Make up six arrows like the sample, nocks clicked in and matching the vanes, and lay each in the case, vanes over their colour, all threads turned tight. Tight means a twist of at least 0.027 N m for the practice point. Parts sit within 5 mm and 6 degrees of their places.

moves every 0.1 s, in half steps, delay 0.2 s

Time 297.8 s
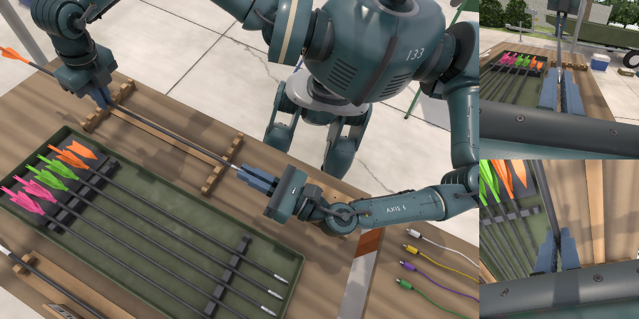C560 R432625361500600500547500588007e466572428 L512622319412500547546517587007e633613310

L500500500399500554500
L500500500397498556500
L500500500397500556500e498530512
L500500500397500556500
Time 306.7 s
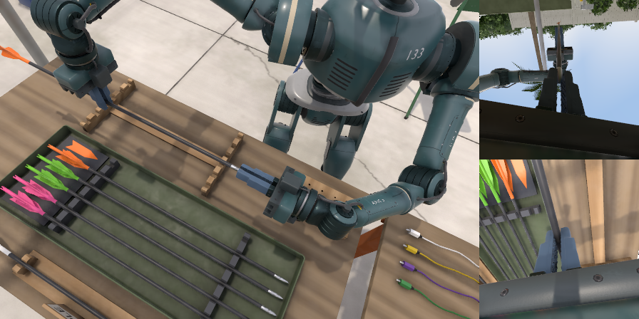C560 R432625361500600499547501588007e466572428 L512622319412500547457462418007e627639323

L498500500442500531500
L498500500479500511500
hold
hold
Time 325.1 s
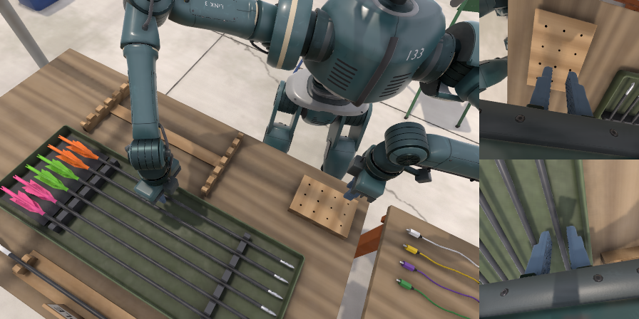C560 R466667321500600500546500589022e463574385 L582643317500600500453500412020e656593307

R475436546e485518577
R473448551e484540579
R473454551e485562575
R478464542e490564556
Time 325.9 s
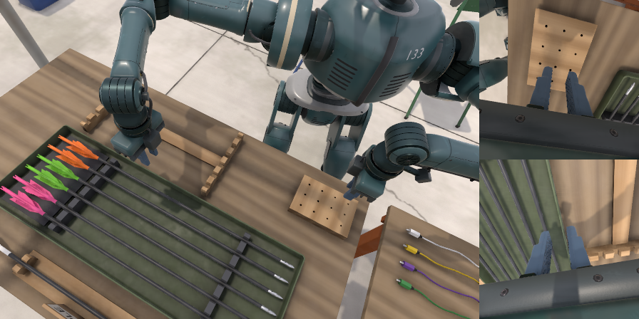C560 R457644337500600499546500589022e459587412 L582643317500600500453500412020e656593307

R482472531
R474458544
R472452553
R476460544
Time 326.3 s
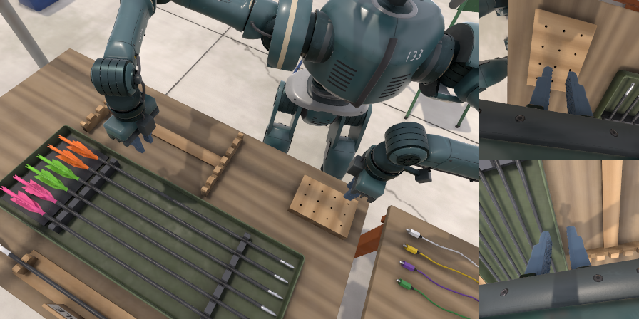C560 R454638344500600500546500589022e461580417 L582643317500600500453500412020e656593307

R486474526
R494490511500500500500
hold
R500500500
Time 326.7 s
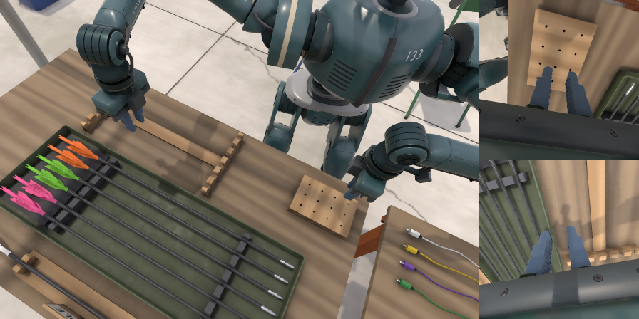C560 R449631352500600500546500589022e465570425 L582643317500600500453500412020e656593307

hold
hold
hold
hold
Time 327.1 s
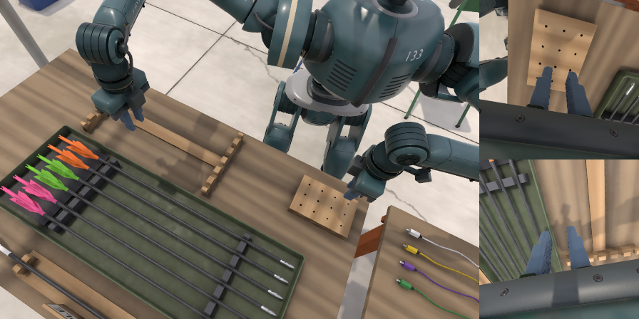C560 R449631352500600500546500589022e466570425 L582643317500600500453500412020e656593307

hold
hold
hold
hold
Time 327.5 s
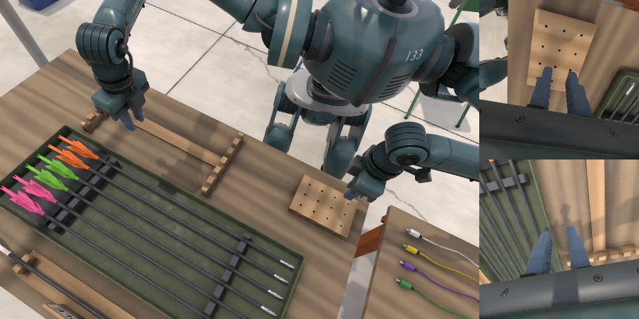C560 R449631352500600500546500589022e466570425 L582643317500600500453500412020e656593307

done
